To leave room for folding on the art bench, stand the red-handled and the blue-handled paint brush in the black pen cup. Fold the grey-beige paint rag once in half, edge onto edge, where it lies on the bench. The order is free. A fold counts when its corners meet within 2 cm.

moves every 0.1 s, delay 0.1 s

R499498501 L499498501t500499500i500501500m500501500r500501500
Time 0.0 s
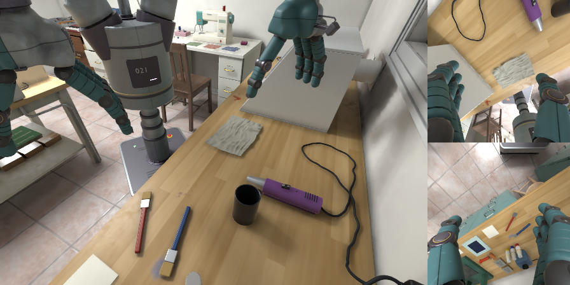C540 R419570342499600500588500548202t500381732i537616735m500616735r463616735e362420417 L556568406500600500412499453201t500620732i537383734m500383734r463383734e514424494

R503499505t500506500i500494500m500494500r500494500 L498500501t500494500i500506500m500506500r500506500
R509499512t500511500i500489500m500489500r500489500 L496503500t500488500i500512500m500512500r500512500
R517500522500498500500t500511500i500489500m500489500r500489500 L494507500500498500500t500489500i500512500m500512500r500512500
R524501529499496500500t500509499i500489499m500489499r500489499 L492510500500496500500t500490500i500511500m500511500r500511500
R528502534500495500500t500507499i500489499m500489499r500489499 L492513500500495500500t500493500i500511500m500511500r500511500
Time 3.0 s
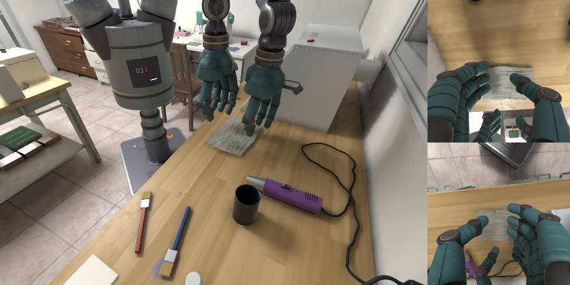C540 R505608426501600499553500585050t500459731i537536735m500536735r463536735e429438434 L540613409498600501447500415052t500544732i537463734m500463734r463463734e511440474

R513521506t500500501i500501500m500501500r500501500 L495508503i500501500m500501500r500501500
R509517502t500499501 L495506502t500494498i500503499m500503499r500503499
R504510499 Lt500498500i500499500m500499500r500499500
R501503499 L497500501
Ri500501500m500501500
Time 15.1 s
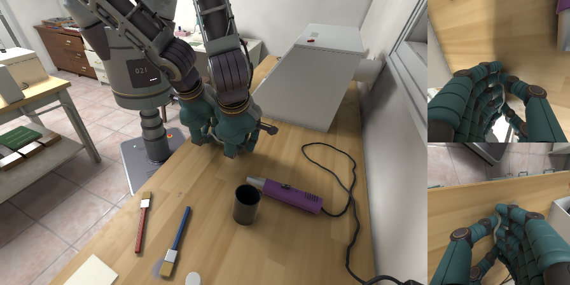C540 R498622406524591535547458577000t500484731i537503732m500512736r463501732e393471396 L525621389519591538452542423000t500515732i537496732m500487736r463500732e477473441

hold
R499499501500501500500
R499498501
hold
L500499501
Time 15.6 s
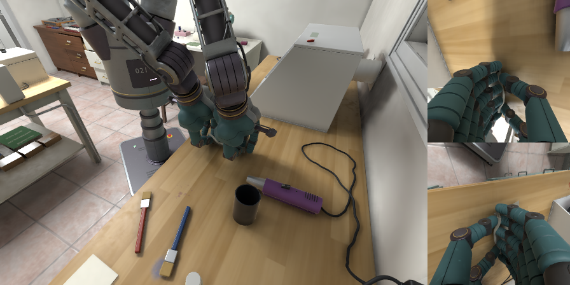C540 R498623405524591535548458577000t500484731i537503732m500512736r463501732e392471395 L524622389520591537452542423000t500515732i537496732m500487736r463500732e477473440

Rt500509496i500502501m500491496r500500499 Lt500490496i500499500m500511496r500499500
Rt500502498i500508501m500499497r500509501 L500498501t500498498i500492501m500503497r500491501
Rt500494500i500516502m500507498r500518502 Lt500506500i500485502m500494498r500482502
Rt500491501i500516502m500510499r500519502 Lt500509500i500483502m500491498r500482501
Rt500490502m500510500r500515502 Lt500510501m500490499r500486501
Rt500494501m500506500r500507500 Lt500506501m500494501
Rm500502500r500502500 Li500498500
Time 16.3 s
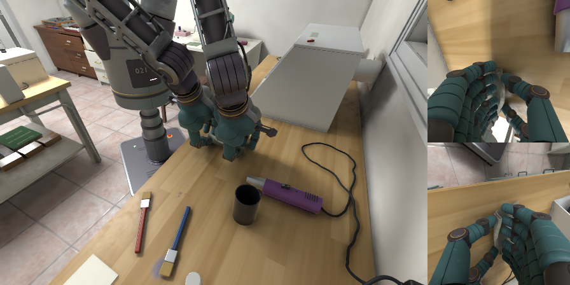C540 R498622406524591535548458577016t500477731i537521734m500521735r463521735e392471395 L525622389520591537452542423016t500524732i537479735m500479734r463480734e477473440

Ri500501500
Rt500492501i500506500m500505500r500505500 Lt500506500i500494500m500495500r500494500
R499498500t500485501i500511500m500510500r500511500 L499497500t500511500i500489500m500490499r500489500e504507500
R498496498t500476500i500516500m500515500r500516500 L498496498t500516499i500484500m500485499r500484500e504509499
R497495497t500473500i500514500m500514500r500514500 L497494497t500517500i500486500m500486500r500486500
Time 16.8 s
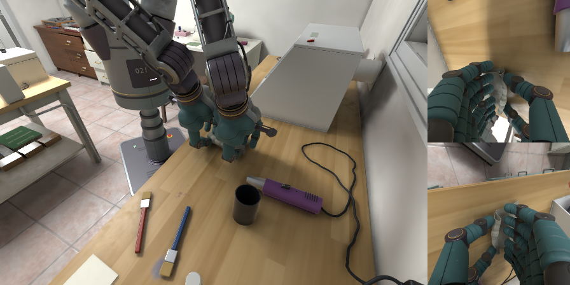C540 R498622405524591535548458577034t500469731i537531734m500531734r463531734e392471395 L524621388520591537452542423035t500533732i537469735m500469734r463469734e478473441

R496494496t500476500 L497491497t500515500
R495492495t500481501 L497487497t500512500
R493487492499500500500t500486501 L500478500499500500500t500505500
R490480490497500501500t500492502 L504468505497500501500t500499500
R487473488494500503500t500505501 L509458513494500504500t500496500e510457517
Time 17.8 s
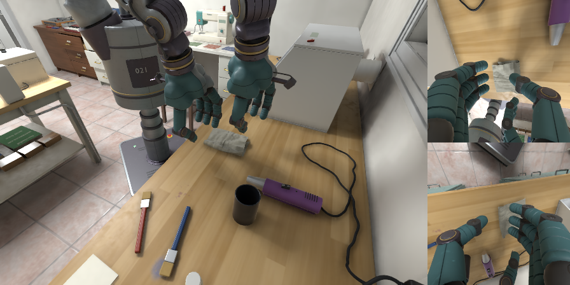C540 R486602394514598515552480583056t500456732i537540734m500540734r463540734e392444406 L532591399508598516447518417055t500544731i537460735m500460735r463460734e481434460

R481471487488499508500 L521460531490499508500
R484475489489500508500t500501500 L518466527492500507500
R486480490492500506500 L514473522494500505500
R489485492495500504500 L510480516497500503500
R491490494497500503500 L505486510499499502500
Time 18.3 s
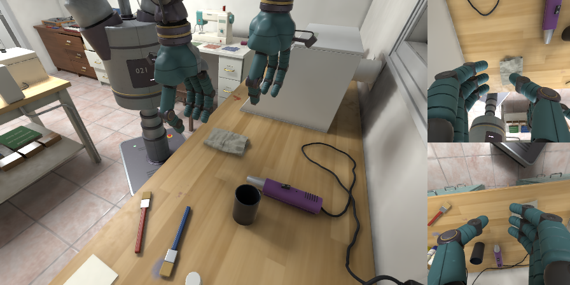C540 R478591388504600500553498585055t500457732i537540734m500540734r463540734e394430417 L541576410499600501447500416055t500543731i537460735m500460735r463460734e492417481

R495494497 L501492504
hold
R498499501 L499499501
R499499501
R499498501
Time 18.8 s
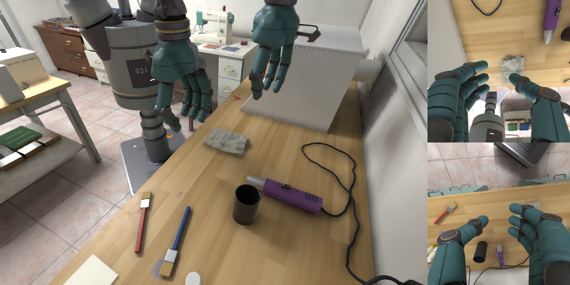C540 R478590387502600498553500585055t500457732i537540734m500540734r463540734e395429418 L542574411497600501447500415055t500543731i537460735m500460735r463460734e493417483

hold
hold
R499498501
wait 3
R501500509 L492503500t500497500i500503500m500502500r500503500
R505503519499499501500t500504499i500498500m500498500r500499500 L484510498499500500500i500502500r500501500
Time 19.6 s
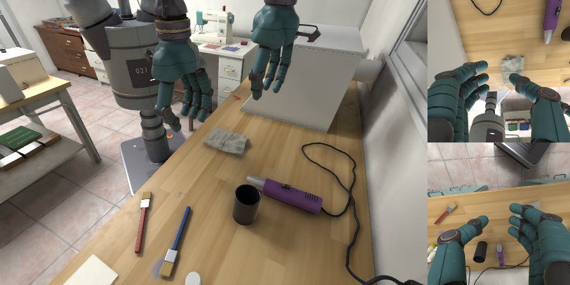C540 R478590387502600499553500585055t500457732i537540734m500540734r463540734e395429418 L541575411497600501447500415054t500543731i537460735m500460735r463460734e493417483

R510507532495498503500t500502500r500498500 L476522497497499501500t500499500r500501500
R513511541490497506500t500503499 L473531497496498501500t500498500i500501500m500502500r500501500
R516515548486496508500t500507498i500496499m500497499r500496499e556499538 L473539499494497502500t500494498i500504499m500504499r500504499
R516519550485495510500t500501500i500499500m500499500r500499500e560508538 L474543499493497502500t500499500i500501500m500501500r500501500
R516524549485495510500t500503500i500498500m500498500r500499500e565516543 L477546499493496502500m500499500
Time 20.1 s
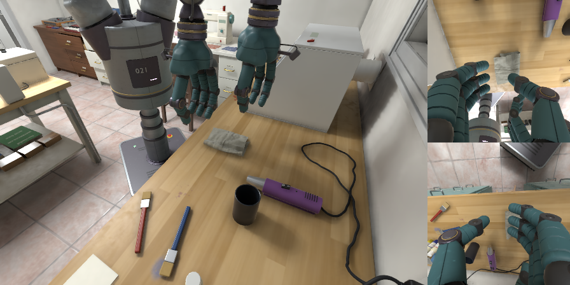C540 R484597406493598483548518586047t500462731i537536734m500537734r463537734e416428432 L529591410495600494450492414046t500538731i537464734m500464734r463463734e494421479

R516528547486495510500t500497502i500501501m500501501r500501501 L478548498493496503500
R513529540489497508500t500498501 L482545498494497502500
R510528531493498505500i500501500 L486539499
R504524519 L489529498498499501500
R501520511 L493522499
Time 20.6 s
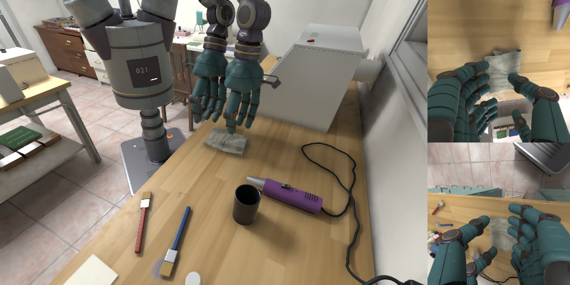C540 R491611423482593467541538583049t500460732i537537735m500538735r463538735e442438450 L521613409492599487454485412049t500540731i537463734m500462734r463463734e500432473

R499512504 L497512500499500500500
hold
hold
hold
R498498501
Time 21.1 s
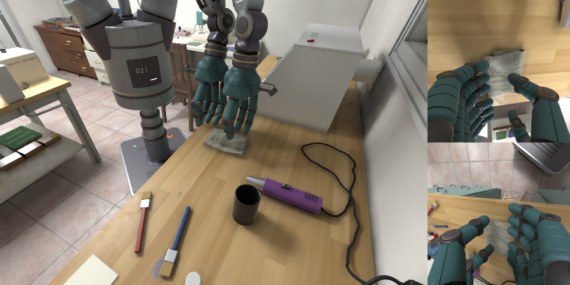C540 R491614424482593467541537584050t500460732i537537734m500538735r463538735e443440451 L521616409492599487454484412049t500540731i537463734m500462734r463463734e502434472

hold
R499499500499500500500
L499498500
hold
hold
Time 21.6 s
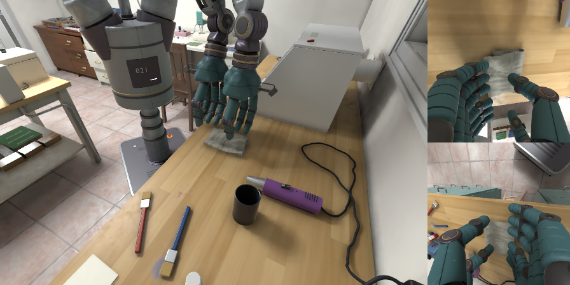C540 R491615424482593467540538583050t500460732i537537734m500538735r463538735e444440451 L521616408492599487454484412049t500540731i537463734m500462734r463463734e502434472

hold
R498499500 L498499500
R499501500 L498501500
R499504499 L497504501
R500505499 L497505501
R500505499 L497505501
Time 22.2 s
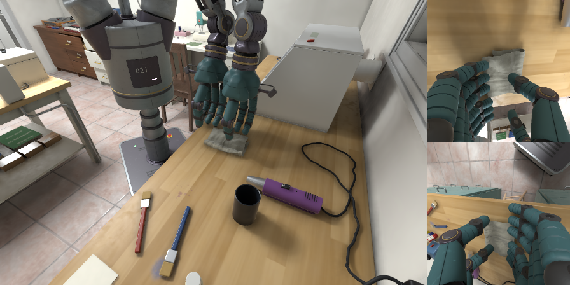C540 R491616423482593467541538583050t500460732i537537734m500538735r463538735e444442451 L520618408492599487454484412049t500540731i537463734m500462734r463463734e502435471

R500504500 L498504501
R499504500 L498504501
R499504500 L498504501
R499504500 L498504500
R499504500 L499504500
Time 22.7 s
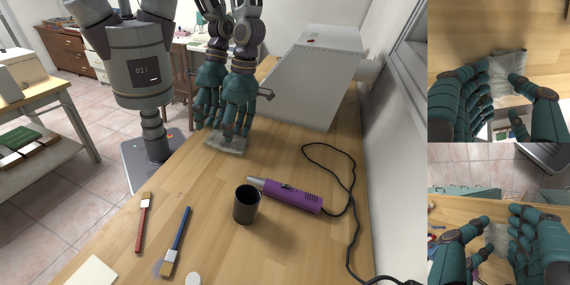C540 R492619423482593467540538583050t500460732i537537734m500538735r463538735e446444451 L520621409492599487454484412049t500540731i537463734m500462734r463463734e503437470

R499504501 L499504500
R499504501 L499504501
R499505501 L499504501
R499496500 L499498501
R498495500 Li500498501m500499501r500499501
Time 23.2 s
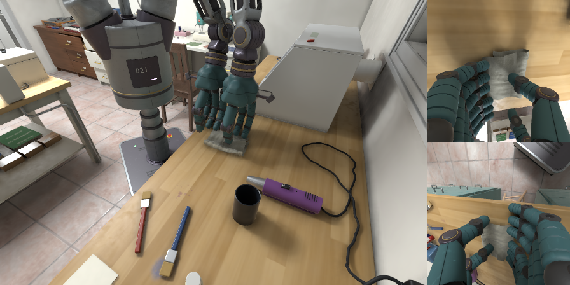C540 R492621423483593467541538583049t500460732i537537734m500537735r463536734e447445451 L520623409492599487454485412048t500540731i537464734m500463734r463463734e502438469

hold
L498499501
hold
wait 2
R499499500
R499500500
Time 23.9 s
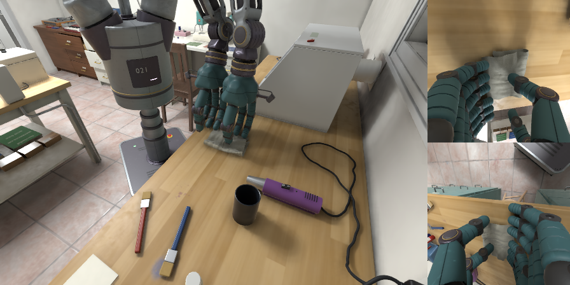C540 R492621423482593467541538583050t500460732i537537734m500538735r463537735e446445451 L520622409492599487454485412049t500540731i537463734m500463735r463462735e503438469

R498500500 Li500498500
R499500499 L499499499
R500500497 L501499498
R502500495 L502499496
R503499493r500501500 L504499494
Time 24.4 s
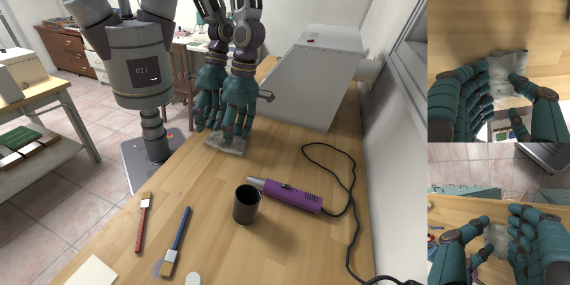C540 R492621422483593467541538583050t500460732i537537734m500538735r463537734e446446450 L520622408492599487454485412049t500540731i537462734m500462735r463462735e503439469

R504499492 L504499492m500499500
R504499491 L505499490r500499500
R503498491r500502500 L503499490i500500501
R501498492 L502498491
R500498493 L500498492
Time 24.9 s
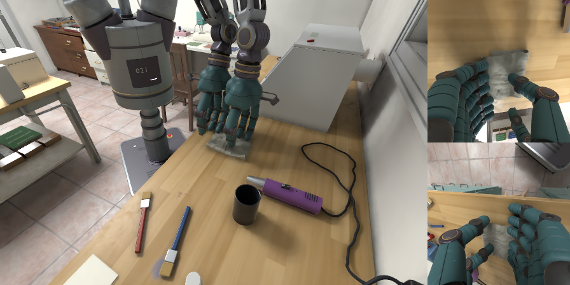C540 R494621418482593467541537583050t500460732i537537734m500538735r463538734e446448448 L522622403492599487454485412049t500540731i537462735m500462735r463462735e502441467

R499498494 L499498493
R499498495 Lr500501500
L499499498m500501500
L499499499
R498498501
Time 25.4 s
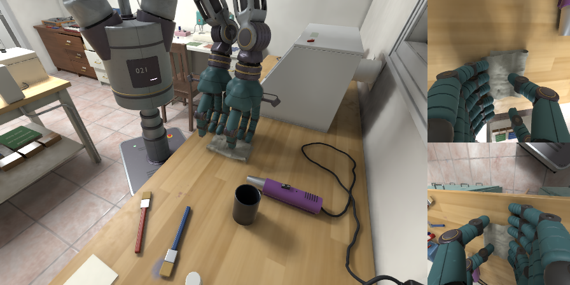C540 R494621416482593467541537583050t500460732i537537734m500538735r463538734e445448447 L523622401492599487454485412049t500540731i537462735m500462735r463462735e502441466

hold
Rr500500501
L499498500
R499496500r500499500 L499494500
R499494500 L500489499
R498491499 L503484496500503499500
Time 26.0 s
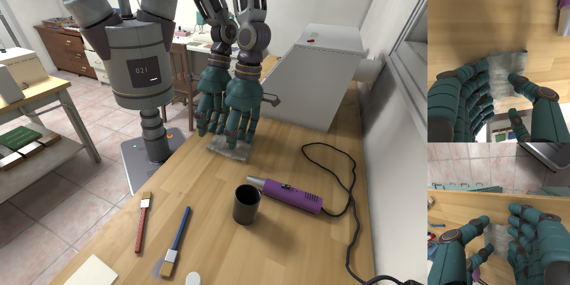C540 R494620415482593467541538583050t500460732i537537734m500538735r463538735e445447447 L523622401492599487454485412048t500540731i537462735m500463735r463462735e501440467

R497489497501500500500 L506483492500506498500t500499501i500504500m500503500r500503500
R496487493 L507486490500512497500t500493501i500510500m500508500r500509500
R495487489 L507491491501516496500t500489500i500514499m500512500r500512500
R494489486502500499500 L506495491501519496500t500488500i500514499m500512500r500512500
R493491485503500499500 L506496491501519495500t500488500i500506500m500511500r500511500
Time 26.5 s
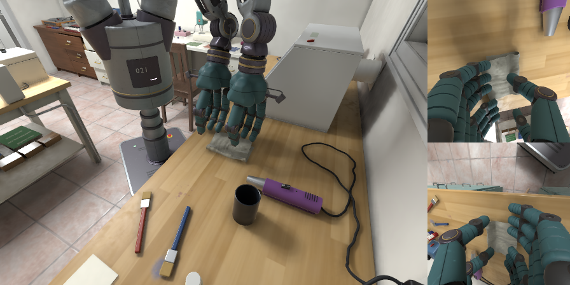C540 R493615412483593468540537584050t500460732i537537734m500538735r463538735e441443444 L526616397494599488439487422033t500533732i537472735m500471735r463472735e500439466

R493493483504500499500 L507496491501519495500t500495500i500505500m500505500r500506500
R493495484504501499500 L506497491501519495500t500495500i500504500m500504500r500504500
R493497483504501499500 L507498491501519496500t500498499i500502499
R494497483504501499500 L507499492501519496500t500494498i500503499m500503499r500503499
R493498483504500499500 L508499491501519496500t500499500i500501500m500501500r500501500
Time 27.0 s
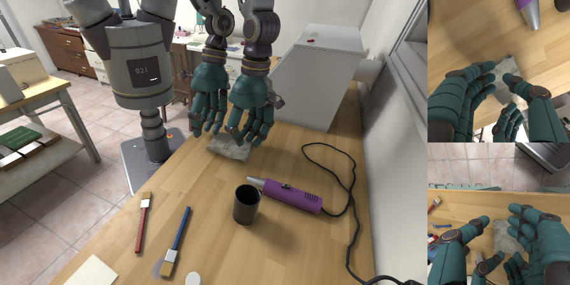C540 R490614404484595474541530586050t500460732i537537734m500538735r463538735e433443434 L530616393498600492415494447016t500524732i537480734m500480735r463480735e500442464

R493499484503500499500 L506499491501519496500t500496499i500502500m500502499r500503499
R493501485503500499500 L505500491502518496500t500494498i500503499m500503499r500504499
R494501487503500499500 L505501493501515497500t500501500i500499500m500500501r500500499
R495502489 L505502493501512497500t500502502i500499501m500499501r500498501
R496502492 L505503495501509498500t500503502r500497501
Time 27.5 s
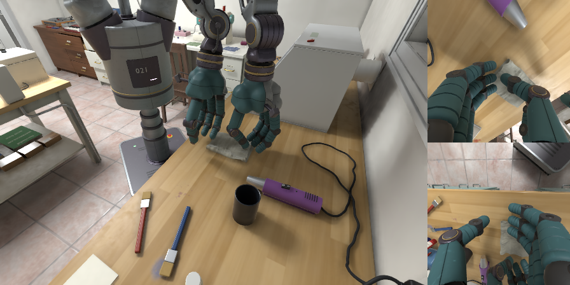C540 R488614397485597480542524588050t500460732i537537734m500538735r463538735e427445427 L534617388501600494403500475010t500520730i537481734m500482734r463483734e501447462

R498501497 L502501496500506499500
hold
hold
R498498501
L498498500
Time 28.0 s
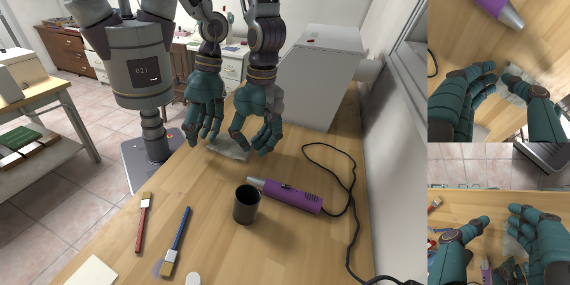C540 R487615396485597480542524587050t500460732i537537734m500538735r463538735e427446426 L535617387502600494402501483013t500522732i537480735m500481735r463481735e501448462

hold
hold
R499501500 L499500501
R499503500501501499500 L499502501
R498504500 L499504500
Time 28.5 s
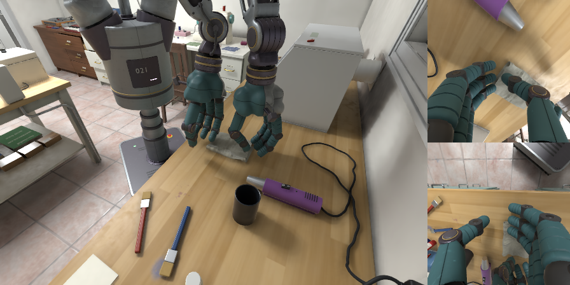C540 R487616395485597480542524587050t500460732i537537734m500538735r463538735e427447426 L535618387502600494402501482013t500522732i537480735m500481735r463481735e501448461

R498504500 L499504499501500499500
R499504501 L499504500
R499504501 L498504501
R499503500 L498504501
R499503501 L498504500
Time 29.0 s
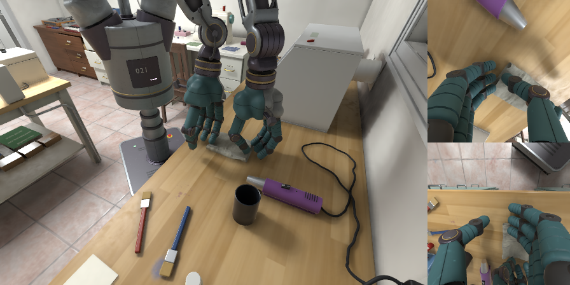C540 R487619395486597481543523587050t500460732i537537734m500538735r463538735e427448426 L535621387503600495402502482013t500522732i537480735m500481735r463481735e501451460

R499504500 L499503500
R499504501 L499503501
R499504500 L499503501
R499504501 L499504501
R499504500 L499504500
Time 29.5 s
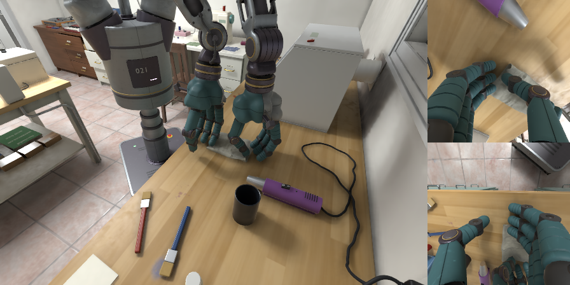C540 R487622395486597481543523587050t500460732i537537734m500538735r463538735e429450425 L535624386503600495402502482012t500522732i537480735m500481735r463481735e501453459

R499497500 L499498501
Rr500502501
R498496500
hold
Lt500501500
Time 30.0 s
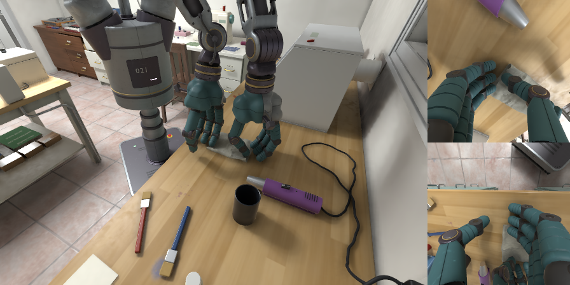C540 R487622395486597481543523587050t500460732i537537734m500538735r463538735e428450425 L535623387503600495402502482012t500522732i537480735m500481735r463481735e501452459

hold
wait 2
R499499500
R499500500 L499499500
R498501500 L499500500
Lt500501501
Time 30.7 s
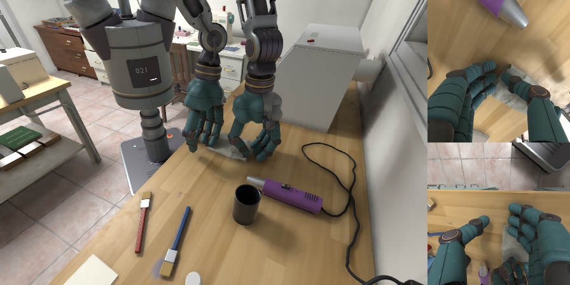C540 R487622395486597481543523587050t500460732i537537734m500538735r463537734e429450425 L535624387503600495402502482013t500522731i537480735m500481735r463481734e501453459

R498501500
hold
R498500500
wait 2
Rr500502501
R499499499500500503500 L499500501499500501500
R500499499501500504500 L499500501498500502500
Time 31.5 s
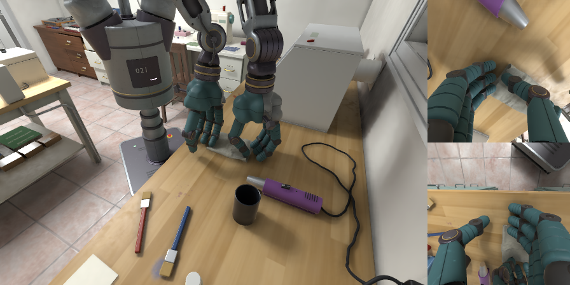C540 R487622395487597481543523587050t500460732i537537734m500538735r463537734e429451425 L535624387503600495402502482012t500522732i537480735m500481735r463481735e502453459

R500500500501500504500r500502501
hold
hold
R497501500r500503501
Lr500499501
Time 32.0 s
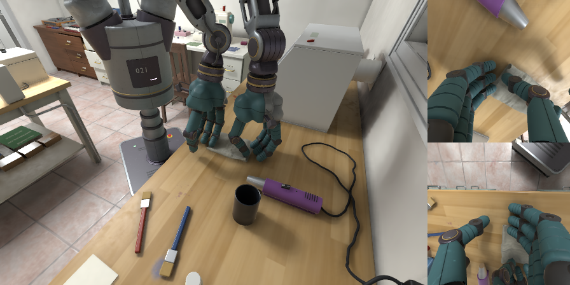C540 R488622395483597482542523588050t500460732i537537734m500538735r463537734e429452424 L535624387501600494402500483013t500522732i537480735m500481735r463481734e503453460

hold
Rr500503501 L498499501499500500500t500501500
Rr500504501
Lr500498501
Lt500500499
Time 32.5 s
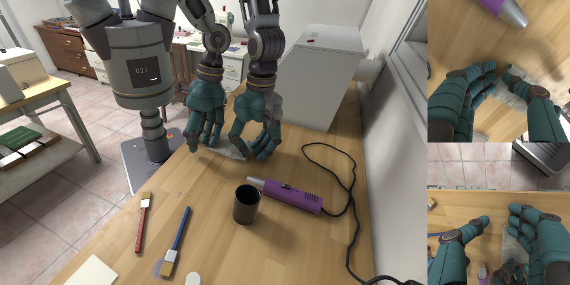C540 R487622395483597482542523588050t500460732i537537734m500538735r463537734e429452424 L535623387501600493402500482014t500523732i537480735m500481735r463481734e503452461

L499500500t500499500
Rr500504502 L499501500501501499500t500499500r500498501
R498502501 L499501500501498499500t500502500i500498500m500497500r500495501
L498500499501494500500t500501500i500500499m500499500r500496501
L499501499500490500500t500506500i500495500m500495500r500491501
L499501498500490500500t500503500i500499500m500500499r500495501
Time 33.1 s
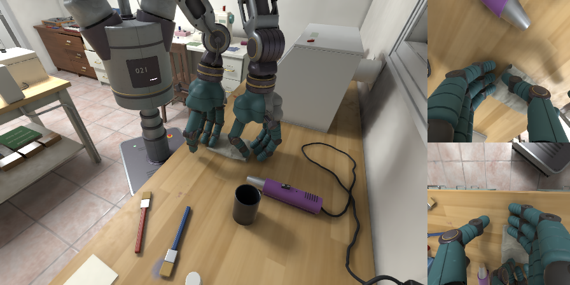C540 R487622395483597482542523588050t500460732i537537734m500538735r463537734e429452424 L535624386502600495403500476016t500523732i537479734m500479735r463478734e501453459

L499501498500491500500t500508500i500494500m500495500r500490501
L499501498500492500500t500505500i500499500m500499500r500494501
Rr500505502 L498501499499493500500t500510500i500494500m500493500r500488501
R498501500 L498501499499493499500t500507501i500498500m500498500r500492501
L498501498499494499500t500511501i500493500m500493500r500487501
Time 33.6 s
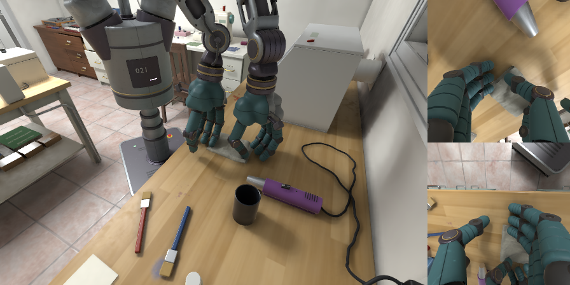C540 R487622395483597482542523588050t500460732i537537734m500538735r463537734e429452424 L535624385502600495407500462030t500532731i537473735m500473734r463471734e499454457

L498500498500494500500t500507501i500497500m500497500r500490502
R498502501 L499501499500495500500t500511500i500493500m500493500r500487501
L499501499500495500500t500510500m500495500r500489501
hold
Lt500505501
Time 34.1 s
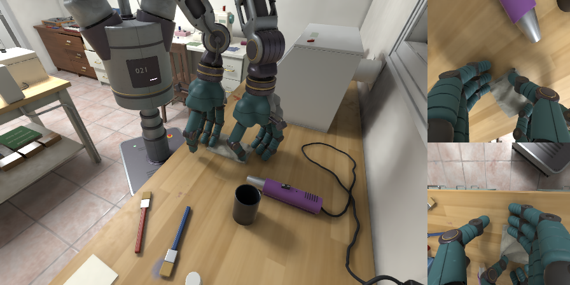C540 R487622395484597482542523588050t500460732i537537734m500538735r463538735e429452424 L535624384502600496411500455048t500543731i537466735m500466735r463461734e497455456

Lt500497499i500503499m500503499r500499500
Rr500505501 Lt500489498i500507499m500506499r500505500
Lt500481496i500510498m500510498r500509499
Lt500482496i500509498m500509498r500510499
L498500500499499500500i500507498m500507498r500508499
L498500500t500495500i500504500m500504500r500505500
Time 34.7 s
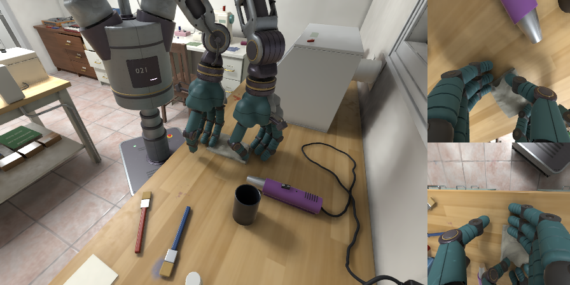C540 R487622395483597482542523588050t500460732i537537734m500538735r463538734e429452424 L535624384503600496411501455022t500526728i537476733m500475733r463469733e497455456

Lt500500501
Rr500505502 Lt500503502r500501501
Lt500504502i500500501m500500501
Lt500504502
Lt500504502r500499501
hold
L499498500500500500500t500504502i500499501m500499501
L498496500
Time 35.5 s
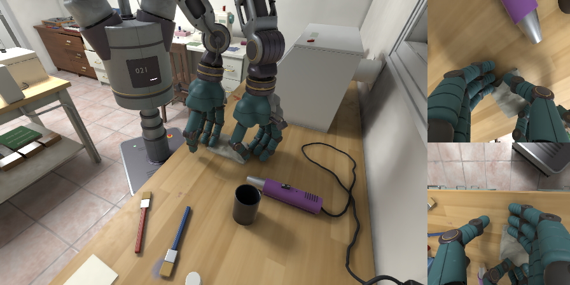C540 R487622395483597482542523588050t500460732i537537734m500538735r463538734e429452424 L535624384503600496411500454022t500528730i537478734m500477734r463472733e497454456

L498494501r500499501
L497488503
L497481505m500501500
L496478509500495501500t500504500i500492500m500492500r500498500
L495481513501489502500t500501500i500494500m500495500r500501500
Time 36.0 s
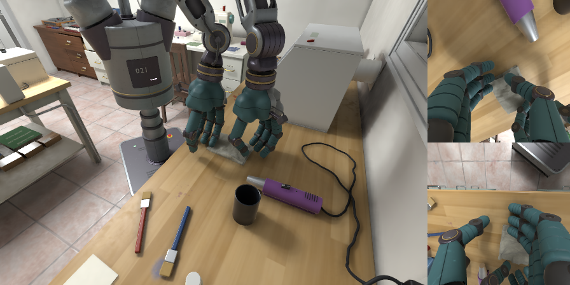C540 R487622395483597482542523588050t500460732i537537734m500538735r463538734e429452424 L535619386503600495411500454025t500530731i537477735m500477734r463471734e496451457

L496485515502484503500t500506500i500490500m500490500r500495500
L495489514503482503500t500511500i500488500m500488500r500490500
Rr500506502 L495491514503481503500t500513500i500487500m500487500r500487500
L494493515503481503500
L495494515503483502500m500495500
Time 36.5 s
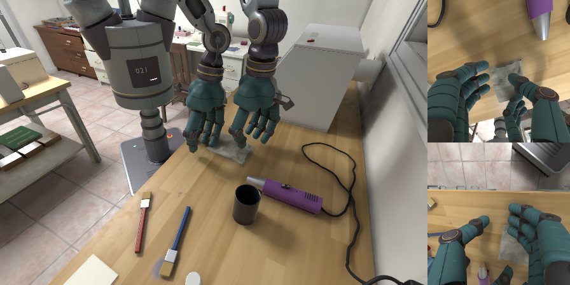C540 R487622395483597482542523588050t500460732i537537734m500538735r463538735e429452424 L532613394498600499431498428056t500543732i537459735m500459735r463459734e494443460

L496495514503485502500
L496496512503487502500
L496497512502490501500
L497497508501495500500
L498498504501498500500
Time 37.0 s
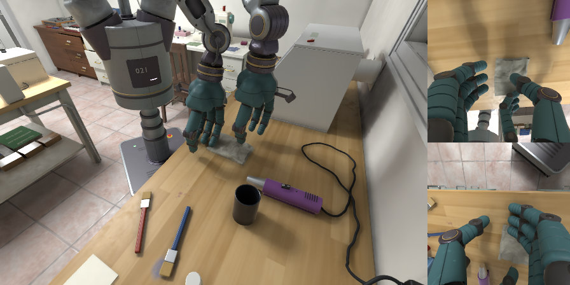C540 R487622395483597482542523588050t500460732i537537734m500538735r463538735e429452424 L531612400496600502447499415059t500545732i537457735m500457735r463457734e492441461

hold
hold
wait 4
L499498501
hold
hold
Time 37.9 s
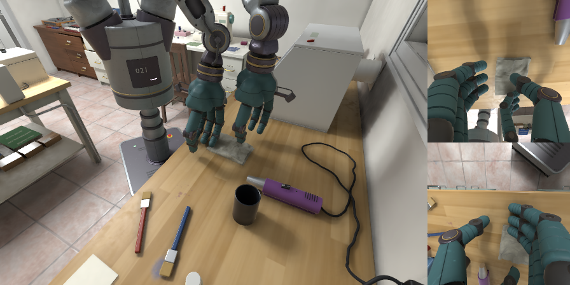C540 R487622395483597482542523588050t500460732i537537734m500538735r463538735e429452424 L531612400496600503448500415059t500545732i537457735m500457735r463457734e492441460

hold
R499497501500500500500t500496500i500505500m500504500r500510502
R498494502500500501500t500495500m500505500r500512502
R499488505r500512501
R500483509i500502500
